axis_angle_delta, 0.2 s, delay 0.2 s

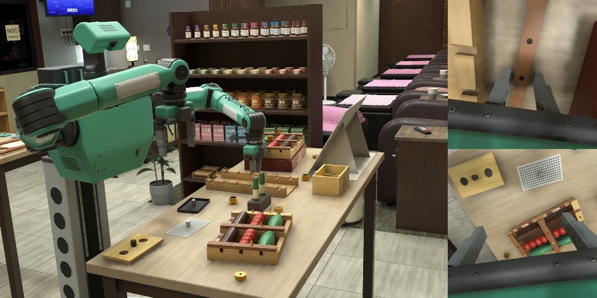R 489 -108 271, 0 0 -100, 0 100 0, 110. L 360 488 15, 0 0 -100, -11 99 0, 34. Base. Camera 1423 -1167 608, -57 78 -24, 81 58 -5

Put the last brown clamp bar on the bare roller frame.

right position: 0.0 0.0 0.0; rotation: 0.97 0.19 -0.14 0.1
left position: 0.0 -0.1 -0.1; rotation: -0.54 -0.82 -0.17 0.1
base: 0.0 0.0 0.0
